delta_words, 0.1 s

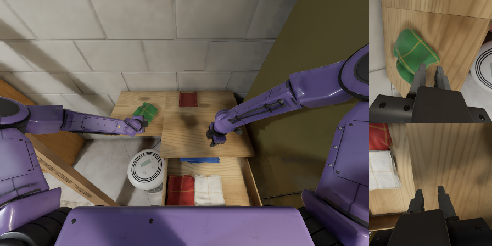R 144 585 300, -6 99 9, -14 -9 98, 30. L -249 622 450, 0 74 67, 0 67 -74, 21. Base. Head 0 54. Camera 1530, 0 81 58, 100 0 0

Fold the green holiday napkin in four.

R right 0 L left 2 down 4 away 17 ccw 4 close 3 E500499
